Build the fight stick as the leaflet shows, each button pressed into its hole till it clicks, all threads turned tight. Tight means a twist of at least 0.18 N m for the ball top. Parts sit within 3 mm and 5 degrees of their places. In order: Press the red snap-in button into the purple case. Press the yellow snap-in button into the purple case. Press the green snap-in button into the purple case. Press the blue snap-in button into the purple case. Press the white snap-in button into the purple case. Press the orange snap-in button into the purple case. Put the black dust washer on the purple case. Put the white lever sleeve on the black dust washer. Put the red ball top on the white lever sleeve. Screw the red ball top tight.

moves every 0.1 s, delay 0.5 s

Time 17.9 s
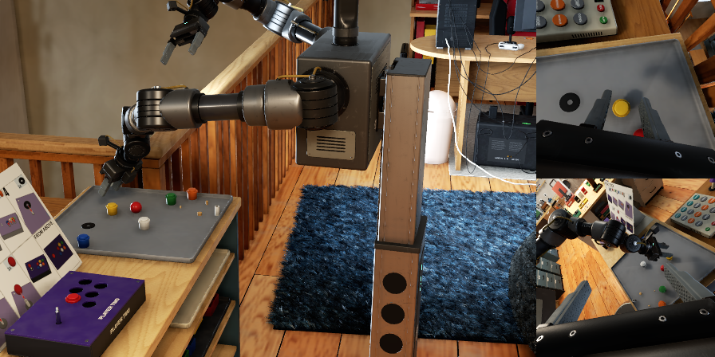C521 R434623819470557423425536556110e512607887 L383713784452581535559500581037e433630706

hold
hold
L500500499500500500470
hold
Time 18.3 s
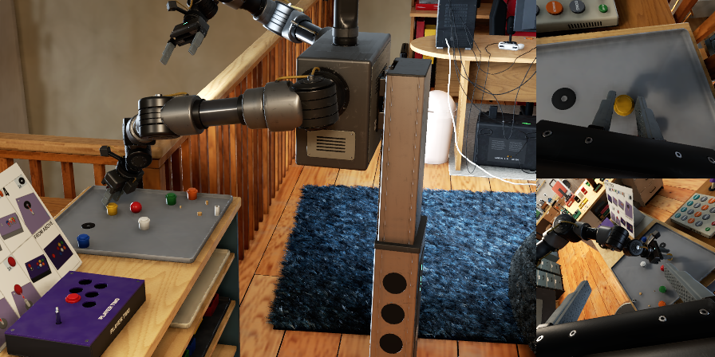C521 R433623819470557423425536556110e512607887 L384721783452581535559500581030e434635706

hold
hold
hold
hold
hold
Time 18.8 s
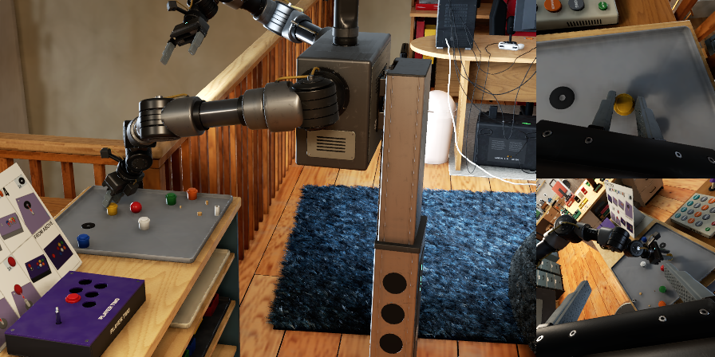C521 R434623819470557423425536556110e512607887 L384722783452581535559500581030e434636706

hold
L500493500
L500485499
L500471496
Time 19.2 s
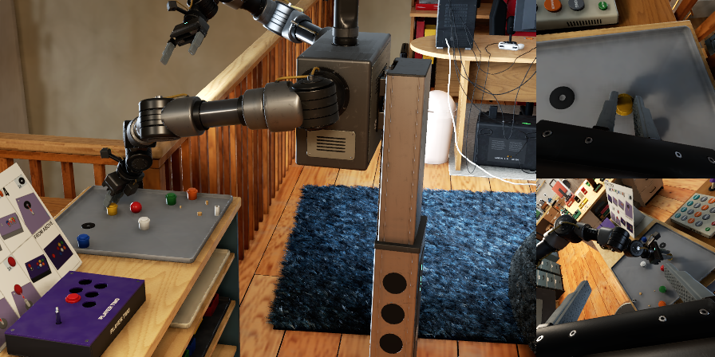C521 R434623819470557423425536556110e512607887 L384722783452581535559500581023e434636706

L500461490
L501456477500499500500
L502458463500497499500e491465462
L502467451500494499500
L502478443499492499500
L502488440499491500500
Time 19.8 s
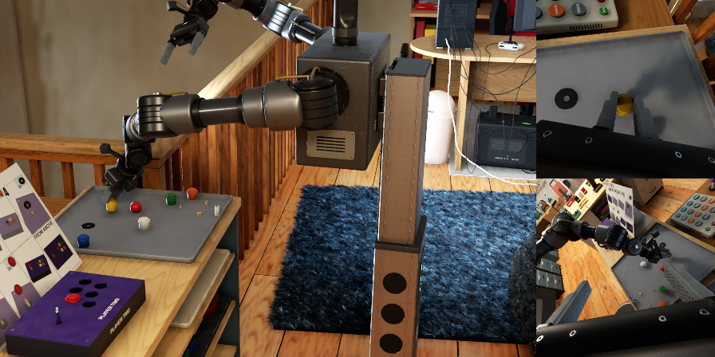C521 R433623819470557423425536556110e512607887 L384717783452581535559500581023e433633705

L502494438500490500500
L502498438500491500500
L502500437500491499500e505495451
L502501437500492499500e508495451
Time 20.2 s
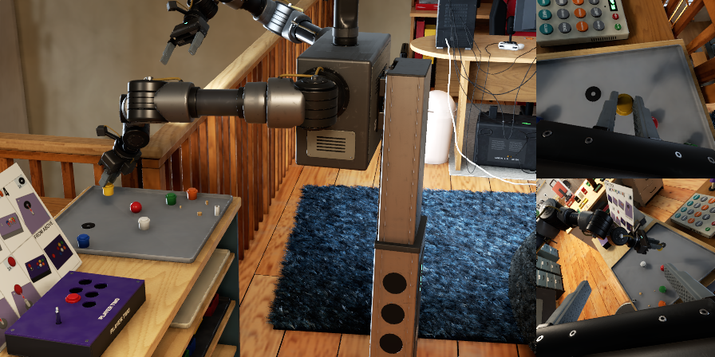C521 R434623819470557423425536556110e512607887 L385701771451580533556500583023e430620691

L503501437500492500500e510496451
L503501438500492500500
L502500438500492500500
L502500438500492500500
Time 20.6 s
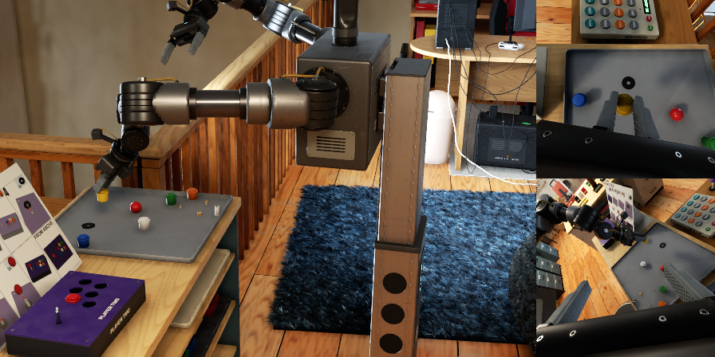C521 R433623819470557423425536556110e512607887 L385697747447580527545500589023e430617672

L502500438499492500500
L503500439499492500500
L503500438500491499500e525500457
L503500439500491500500e528499459
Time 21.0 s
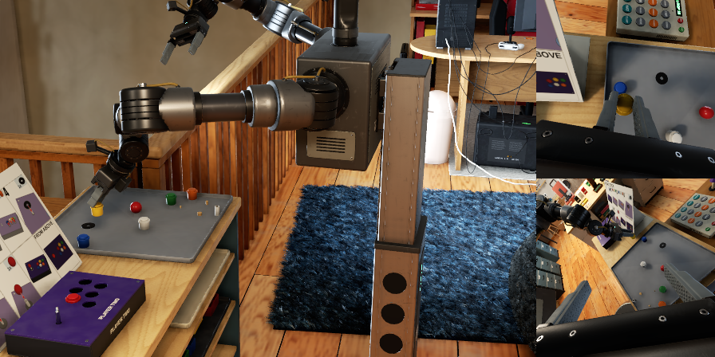C521 R433623819470557423425536556110e512607887 L386698723445581521535500594023e434615652

L503500438500492500500e530501459
L503501438500492500500e531503461
L503501438500492500500e534502464
L503501438500491500500
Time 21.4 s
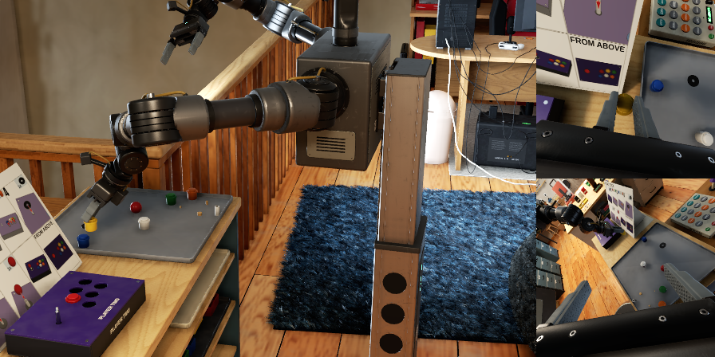C521 R433623819470557423425536556110e512608887 L387698699443581515525500597023e442616634

L503503439500491500500
L502509445500492500500
L502515454499494500500
L501518471
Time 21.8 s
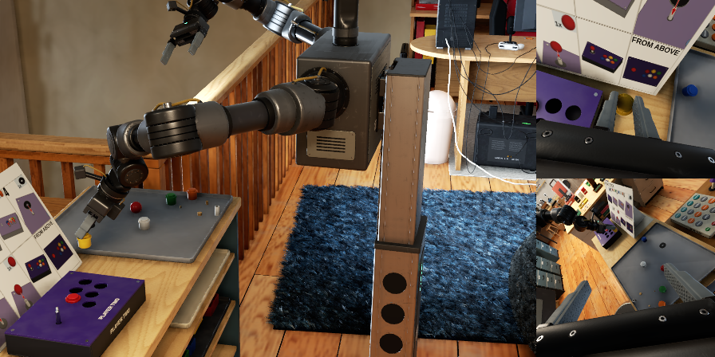C521 R434623819470557423425536556110e512608887 L388698675442581508514500599023e454617618

L501516487
L500510498
hold
hold
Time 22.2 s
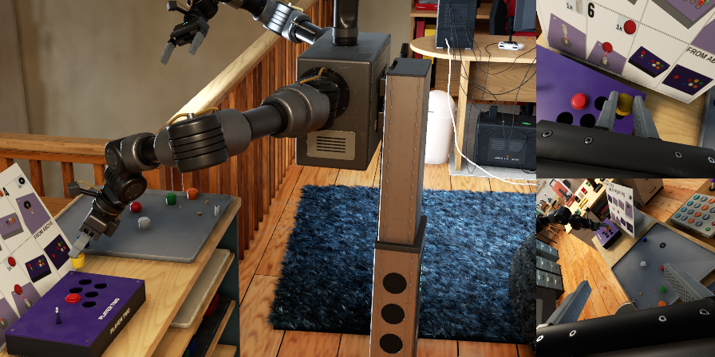C521 R434623819470557423425536556110e512607887 L389699652441581502503500600023e466618606

hold
hold
L500504500
L500508500
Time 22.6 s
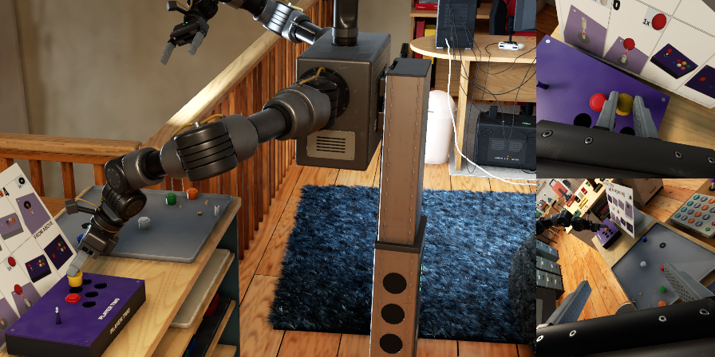C521 R433623819470557423425536556110e512607887 L389705645441581500500500600023e469621604

L500510500
L500510500
L500511500
L500513500
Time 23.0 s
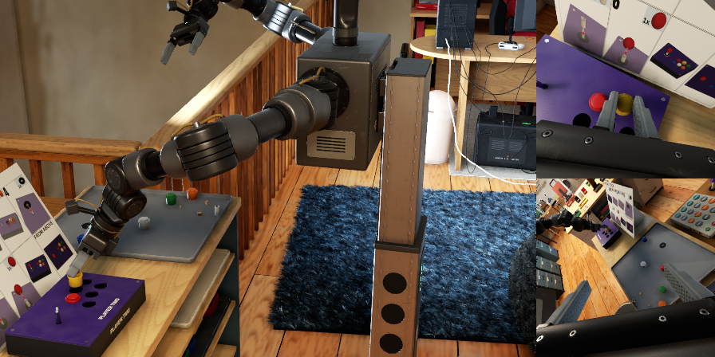C521 R434623819470557423425536556110e512607887 L389705645441581500500500600023e469621604

L500515500
L500515500
L500513500
L501512500
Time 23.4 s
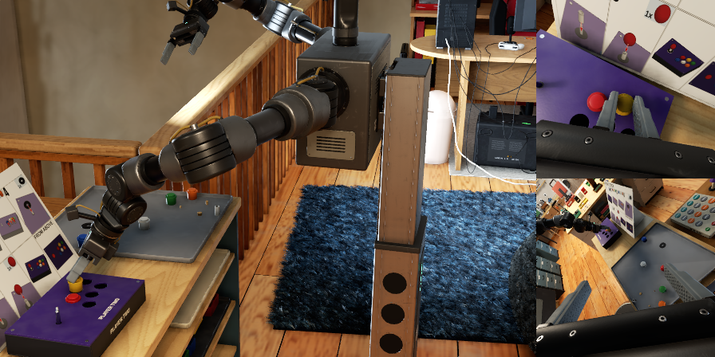C521 R433623819470557423425536556110e512607887 L389709645441581500500500600023e468622605

hold
hold
L501508500
L501505500
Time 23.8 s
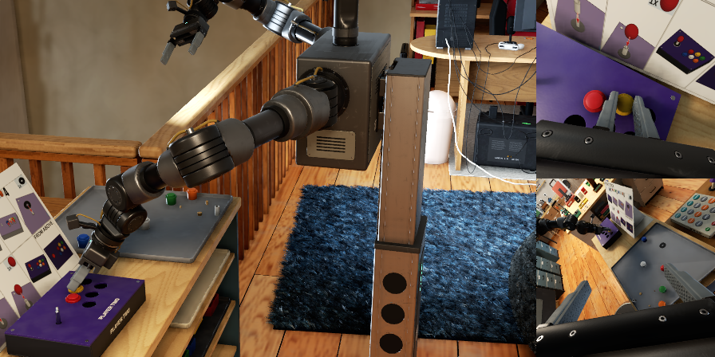C521 R434623819470557423425536556110e512607887 L389714645441581500500500600023e467624606

L501501500501501498500
L501498500
L500497500
hold
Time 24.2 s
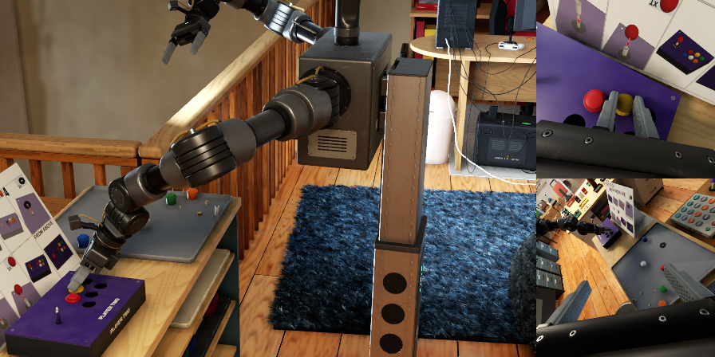C521 R434623819469557423425536556110e512607887 L389714645439580499499500600023e467625606

hold
L500497500500500500510
L500497500500500500507
hold
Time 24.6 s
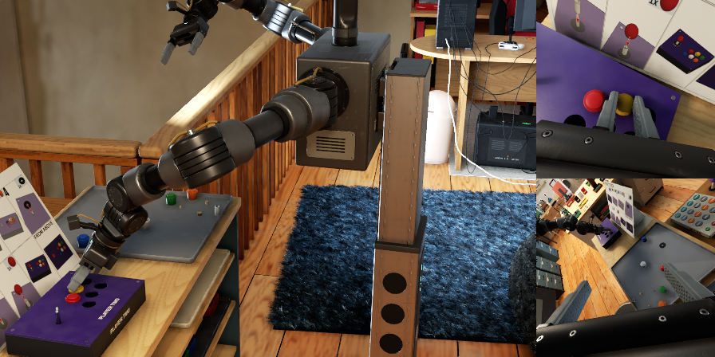C521 R433623819470557423425536556110e512608887 L389714645441581500500500600023e467625605

hold
L501499500
L501494500
L500487503
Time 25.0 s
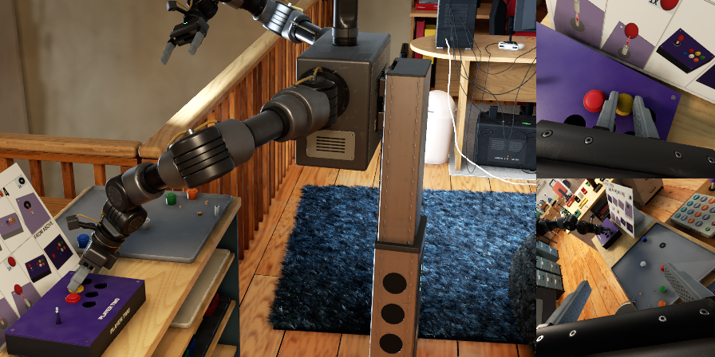C521 R433623819470557423425536556110e512607887 L388714645441581500500500600030e467624606

L500478515e494489502
L499473530500501500500
L498476547500507500500
L498485557500513500512
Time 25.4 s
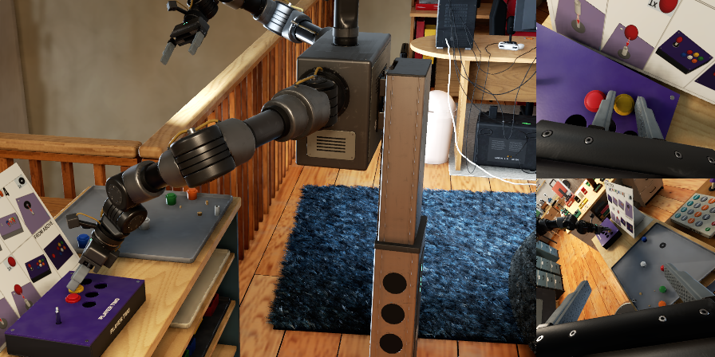C521 R434623819470557423425536556110e512607887 L389713645441581500500500600030e467624605

L498493563500516500500
L498497563500515500500e471494529
L498500564500514500500e469496533
L499501564500513500500e469498535
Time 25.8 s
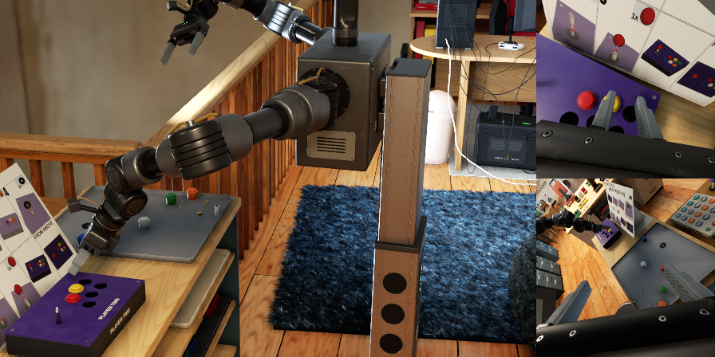C521 R434623818470557423425536556110e512608887 L389705652441581501501500600030e466621606

L500502565500513499500e471502537
L501502564500513500500e472501538
L503502564500513500500
L506503563500513500500
